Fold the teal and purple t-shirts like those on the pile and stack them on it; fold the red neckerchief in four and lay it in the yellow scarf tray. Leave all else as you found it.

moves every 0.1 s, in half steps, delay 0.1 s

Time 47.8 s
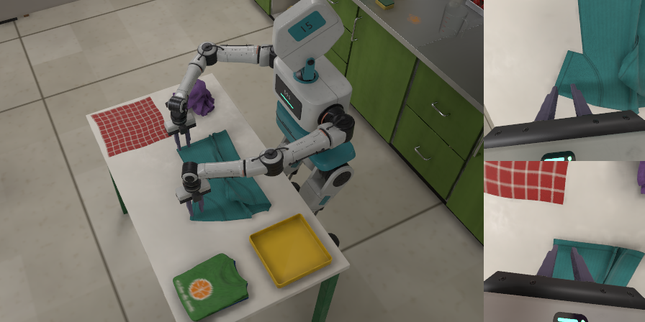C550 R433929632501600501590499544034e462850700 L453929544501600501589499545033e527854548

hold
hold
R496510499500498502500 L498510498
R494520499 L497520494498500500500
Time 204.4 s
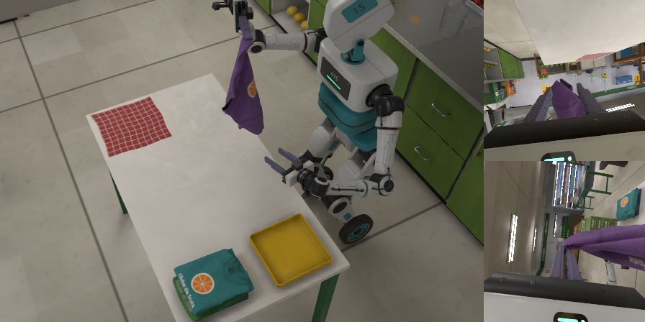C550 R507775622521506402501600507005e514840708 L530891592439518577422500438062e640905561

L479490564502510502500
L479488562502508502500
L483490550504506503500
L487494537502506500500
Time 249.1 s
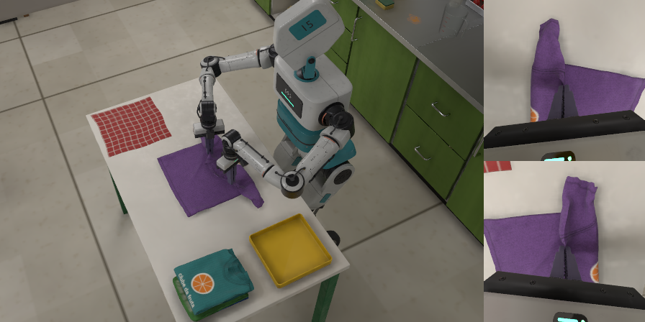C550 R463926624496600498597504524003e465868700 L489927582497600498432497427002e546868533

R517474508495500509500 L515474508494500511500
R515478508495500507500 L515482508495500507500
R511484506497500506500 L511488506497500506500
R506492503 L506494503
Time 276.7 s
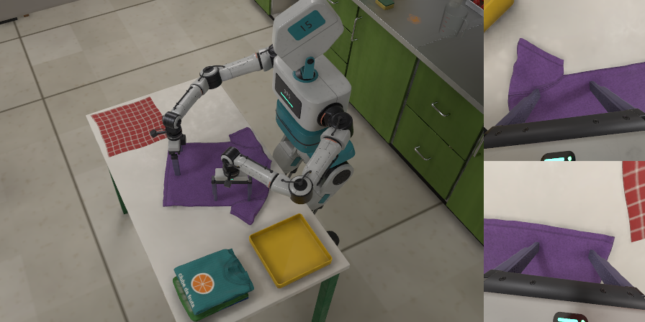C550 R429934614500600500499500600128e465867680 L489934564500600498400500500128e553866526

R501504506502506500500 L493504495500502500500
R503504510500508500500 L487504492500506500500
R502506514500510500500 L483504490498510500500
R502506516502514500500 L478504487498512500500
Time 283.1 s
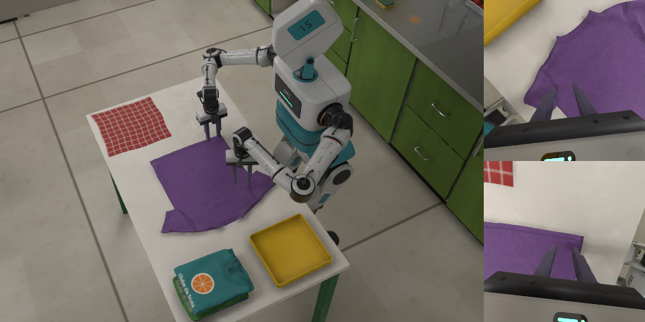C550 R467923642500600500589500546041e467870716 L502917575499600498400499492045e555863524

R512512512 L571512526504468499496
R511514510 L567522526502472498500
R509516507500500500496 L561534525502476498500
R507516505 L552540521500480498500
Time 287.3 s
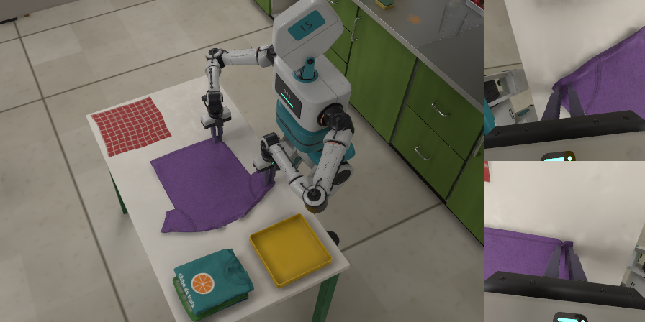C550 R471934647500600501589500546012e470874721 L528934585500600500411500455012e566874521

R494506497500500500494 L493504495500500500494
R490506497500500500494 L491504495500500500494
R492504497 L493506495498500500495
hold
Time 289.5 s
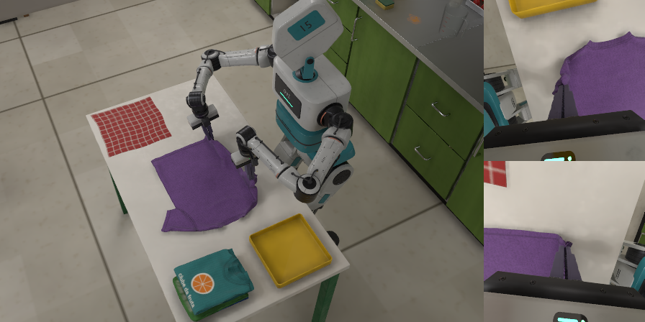C550 R463925643517598509588481544004e465868710 L507911574508600504411509455002e557858522

R481496489505500491500e494484473 L446492470e472482512
R481498491505500491500e494486471 L444498468500500498500e473492516
R481500489503500492500e494486471 L444504470503500496500
R481502491503500492500e496490473 L445510472
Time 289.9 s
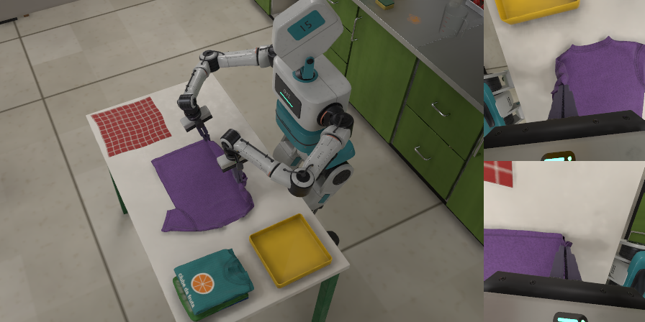C550 R459923641524596512586473543004e463864704 L495908568511599505411512455002e551853525

R481506491505500493500e496490469 L447516472500500498500
R483506492505500491500e497490465 L447522472502500498500
R483508492505500491500e499498464 L451528475502500498500
R485512492505500493500e501502466 L455534475500500498500
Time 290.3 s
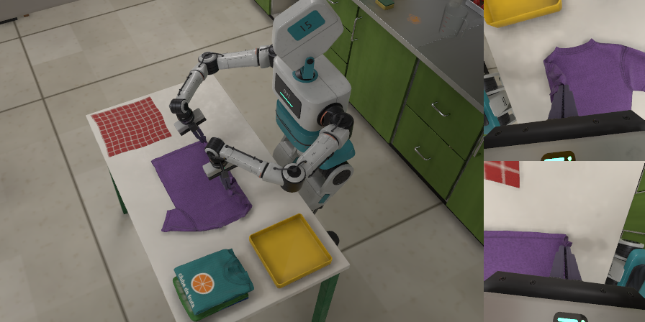C550 R455924639531594516584465542004e463862698 L483912562514599508412516455002e544854530

R487516492503500492500 L459540478501500496500
R487514494503500492500 L462542481
R488516496505500491500 L466544483500500498500
R493516495505500493500 L472546486500500498500
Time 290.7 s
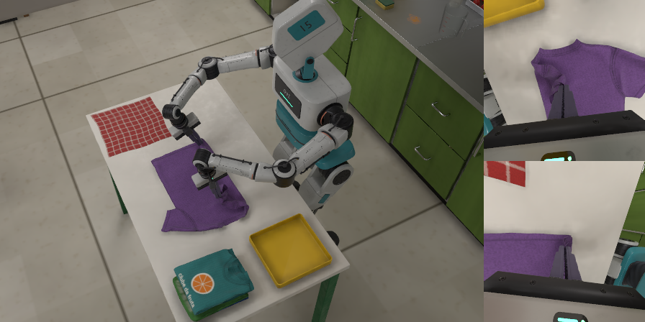C550 R451927637537591519581458541004e463863690 L474920557517598509412519456002e537856538

R495516495503500494500 L479542489500500498500
R496512499503500494500 L487534492500500498500
R496508499503500496500 L491526495
R496506497502500498500 L494518497
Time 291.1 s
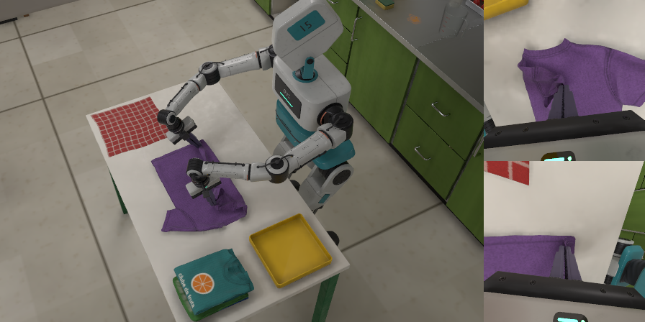C550 R450930637543588521578452539004e464864683 L469929554519598510413522456002e531860545

R498504500 L498508500500500500500
hold
R500500500500500500500
hold
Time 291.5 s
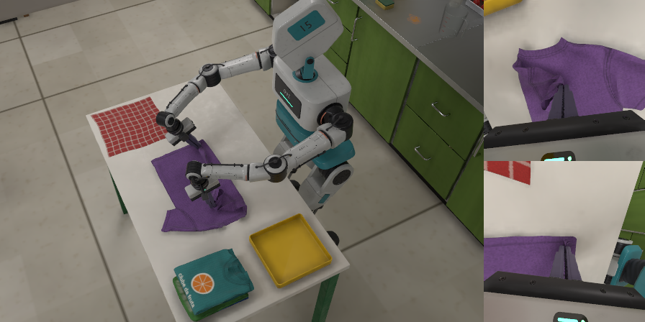C550 R450931636544587522578451539004e465865682 L468931554519598510413522456002e530861546

hold
hold
R498502500497500504507 L494500499500500502519
R494502497495498509524 L488500496497500504533
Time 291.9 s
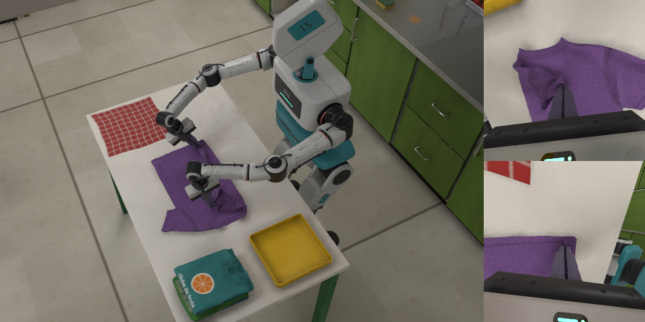C550 R450931636544587522578451539004e465865681 L468931554519598510413521456002e531861546

R491502495492498515500 L481498491497500508500
R485502492489500521536 L474498486494500511539
R479500489486500524500 L470500484492500513500
R476500486486500524525 L470500486492500515500
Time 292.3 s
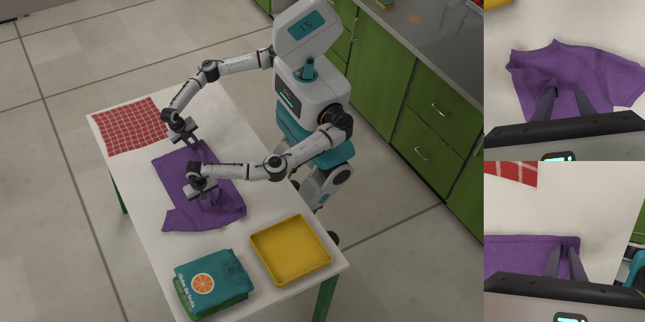C550 R447932635531594516583465543031e464864688 L464931552513599507412514455045e530860547

R474502486486500524500 L470500486494500515500
R474500484486500526500 L472498484494498513503
R472498486486500526500 L475494488495500509500
R472494486487500522500e498486528 L479488491497500508500
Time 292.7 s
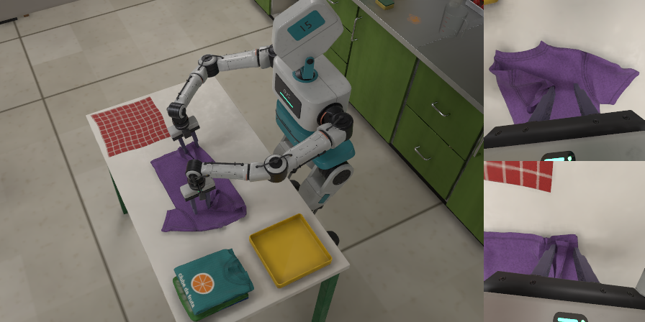C550 R441931632512599506588486545045e463863696 L457931549503600502411503454048e531860546

R476484486490500517500e498486516 L484476496
R479470489494500511503e499486508 L488466496
R485460490 L492466501
R493460493 L494474501
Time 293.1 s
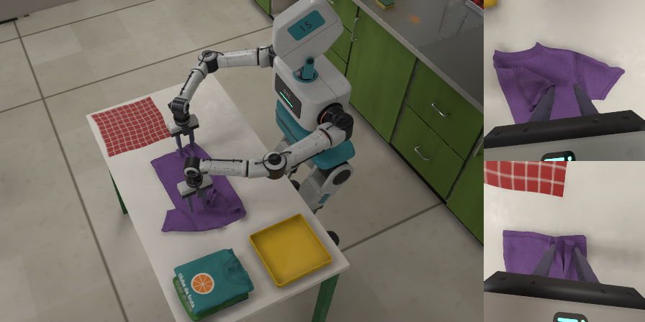C550 R436927629500600500589500546046e463860700 L454925548500600501411501454048e529857547

R499476496 L498486502
L500496500
hold
hold
hold
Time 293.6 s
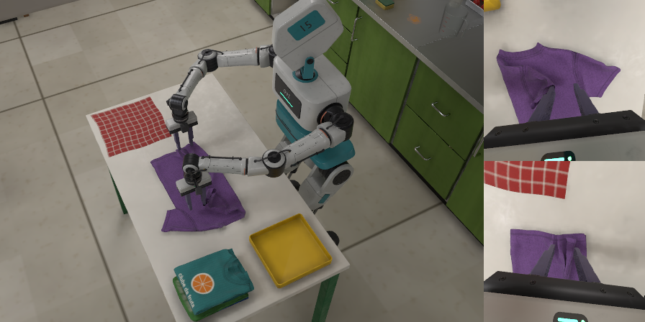C550 R436922628501600500589499546049e462858698 L454922548500600501411501454048e529855548

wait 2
R502500502498500502496 L506498501500504502497
R508500503497500504488 L514494504499510504490e523496467
R513498506497500508500 L525492506499516506500e533496452
R517498508497502510479 L533490509499520508491e542500445
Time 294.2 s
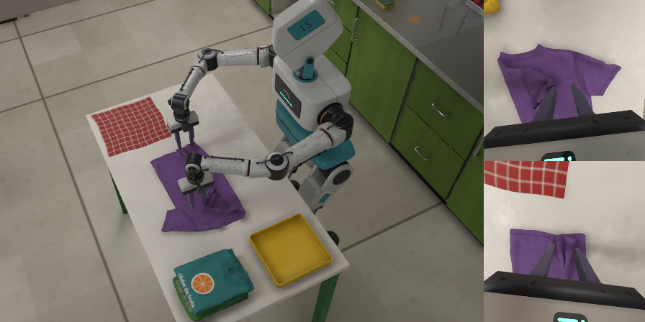C550 R437922629498600499589502546049e462858700 L456921548498600500409498459038e531855545

R519500509495502509500 L539494510499522510500e551504442
R521500509495500509484 L541496512499524510494e550500448
R525502510495500509500 L545498512501524508500
R529504510497500508491 L549500513501524506495
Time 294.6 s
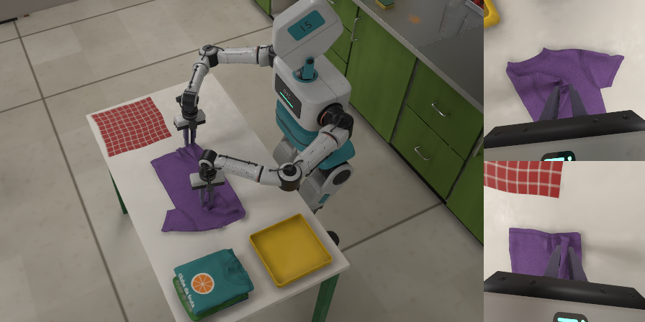C550 R441922631490599495589511545018e463859707 L464920551490600499404491475023e542855532

R529512512497500506500 L555508512499524506500
R529518512497500504492 L557514512497526506496
R521522507497500504500 L557518512497526504500
R510524503497500504500 L551522513497524504500
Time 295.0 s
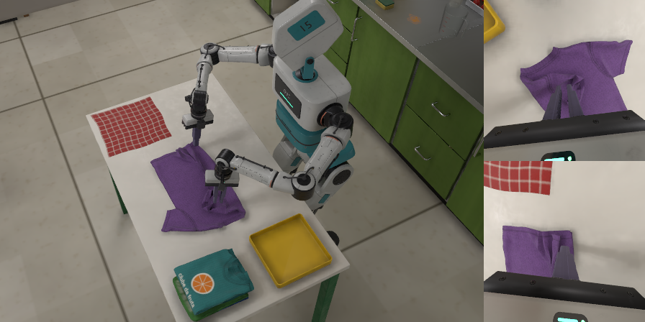C550 R447925633486599493588516544000e464860712 L476922553485599500401485494014e554857523

R504528503 L537532509497520504500
R500528500 L523536507500514502500
R500522500 L512536504500508500500
R500516500 L506532503500502500497
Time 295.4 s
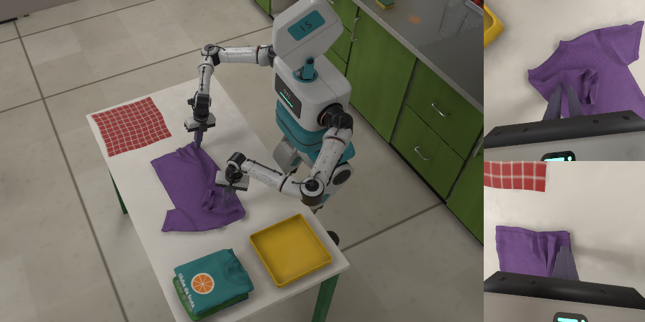C550 R448931633484598492588518544000e465863714 L484929555483598501402482508014e562860519

R500508500 L502518502
L500506500
hold
hold
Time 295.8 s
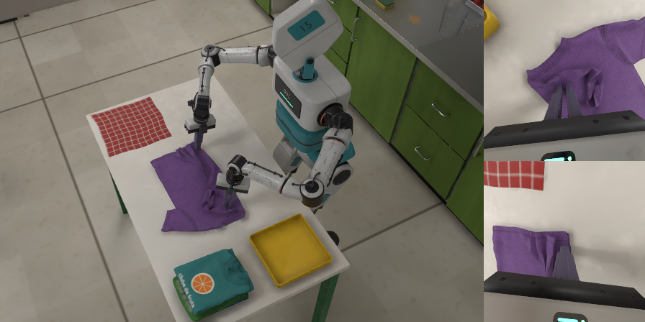C550 R448932633484598492588518544000e465864714 L484932555482598501402482508011e562862519

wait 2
R500502500
R500504500 L498500502
L498502502502500498500
hold
R498502500 L500502500500500500500
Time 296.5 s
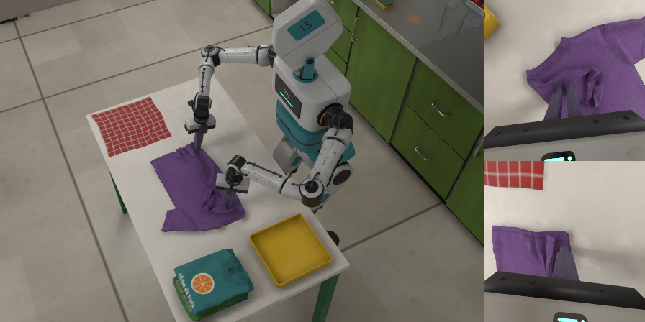C550 R448933633484598492588518544000e465864714 L484932555483599502402483508011e562862520

R498504500 L500502500
L500504500
hold
hold
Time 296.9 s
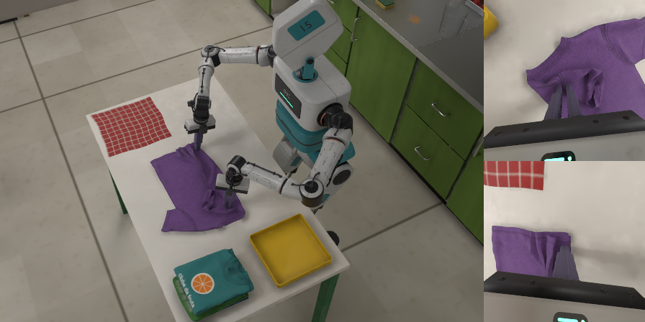C550 R448933633484598492588518544000e465864714 L484933555483599501402483508011e562863520

hold
R502500500502500500510 L500502500500500500504
R504500501502498500509 L502504502500500498500
R506500503500498498516 L503504505499500494511
R509500505503500496500 L505504507499500492500
R511502506503500492519 L507504509499500492521
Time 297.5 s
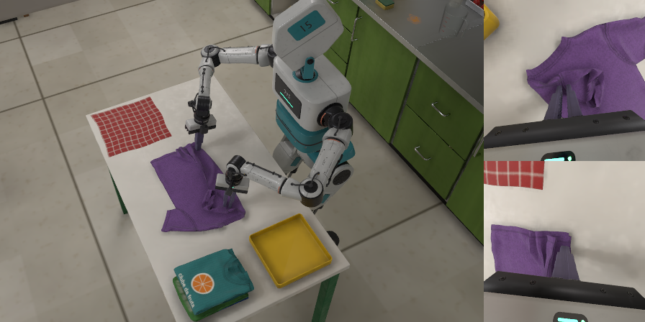C550 R449933634485599492588517545008e465864714 L484933556485599501401485508011e561862520

R513502506505500491500 L510506512499500492500
R513500508505500491527 L512506512499500492511
R515502508503500492500 L512506514501500494500
R515502508503500494512 L512506514501500496510
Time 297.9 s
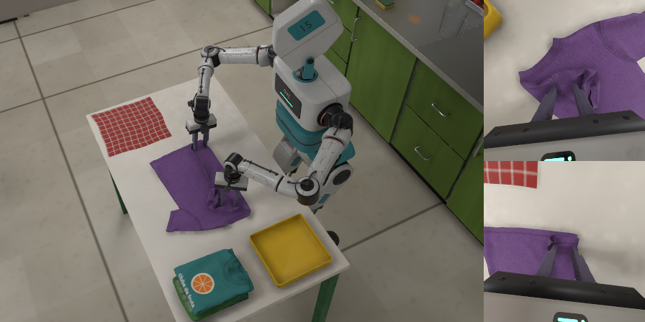C550 R452933635491599496588510546038e465864713 L486933558491600500401491508043e558862522

R515502508503500496500 L512504514501500496500
R515502506503500496511 L512506512501500496510
R515502508 L512506512501500496500
R515502508502500498512 L512506514500500498511
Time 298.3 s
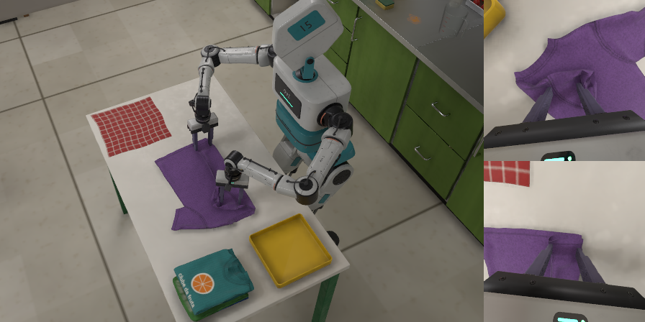C550 R455933637494600497589506546061e465864713 L488933560493600500401493508062e557862522

R515502508 L512504514500500498500
R515502506500500498511 L512506514500500498510
R515502508500500498500 L512506514500500498500
R515502508500500498512 L512504514500500498510
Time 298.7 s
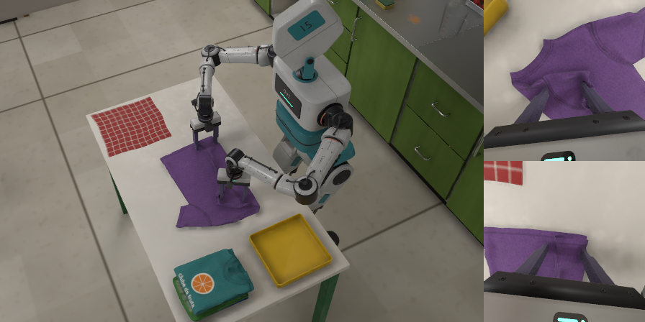C550 R458933638495600498589505546084e465864715 L490933563495600500400495508083e557862522

R515502508500500498500 L512504514
R517502508500500498505 L512504514500500500511
R519500511 L512504514
R523502511 L510504514502500498511
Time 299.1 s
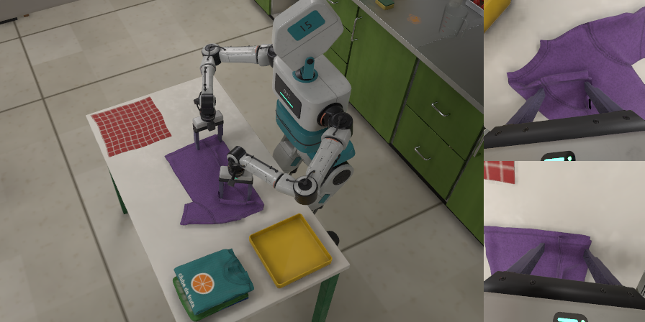C550 R462933640497600498589504546100e466865716 L493933566496600500400496508103e557863522

R524504514 L510504512
R524504514 L510504512500500500510
R526504514 L512504514
R524504514 L512504514500500500504
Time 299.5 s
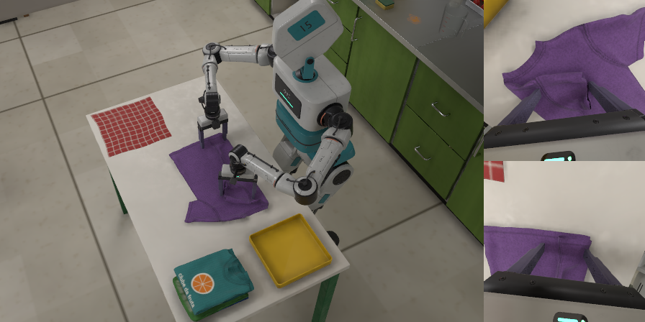C550 R467933643497600498589503546100e467865719 L495933568497600500400497508124e557863522

R520504513502500500500 L511504510
R517504510 L509504507
R513504506 L509504505
R508504503 L507504505
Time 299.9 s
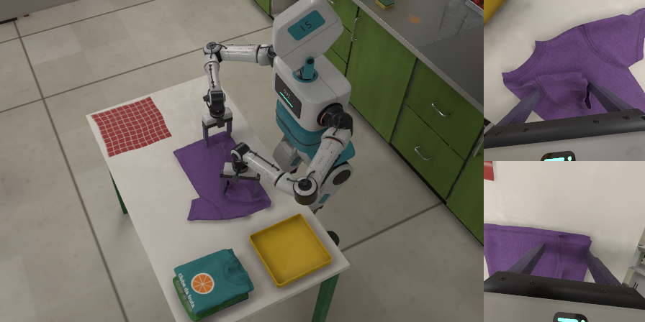C550 R472933645497600499589503546100e467865721 L497933570497600500400497509128e557863522

hold
hold
L500504500
hold
R500498500 L500496500500498500497
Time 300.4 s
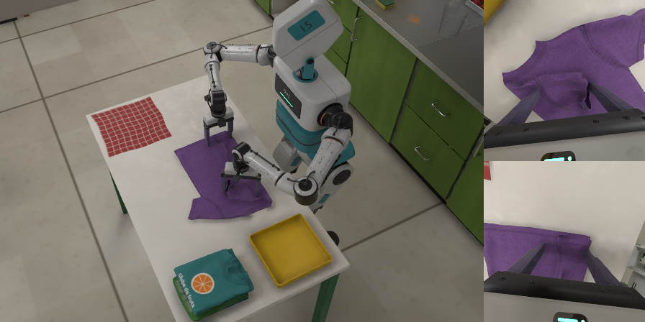C550 R473933646497600499589503546100e467865721 L498933571497600500400497509128e557863522

R500486500500500500500 L500484500
R498474498500500498500 L498470500502500502496
R496466497501500496500 L496460497502498502500
R487466494501500496487 L489460492500492500483
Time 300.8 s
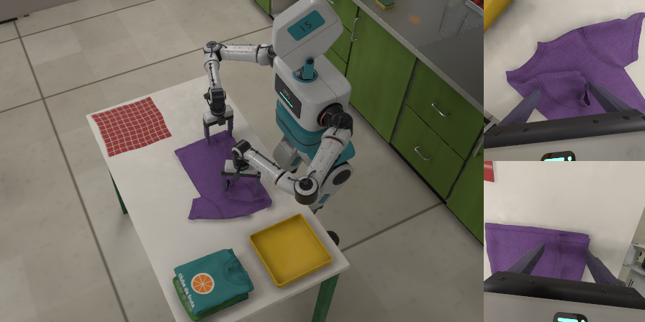C550 R473929646499600500589501546100e467864721 L498929571497600500400497508124e557862522

R475472488 L476466484500484498500
R464480483500500500476 L459474476501480496484
R449484477 L444480466500478498500
R439488473500500500489 L431484458500476498483
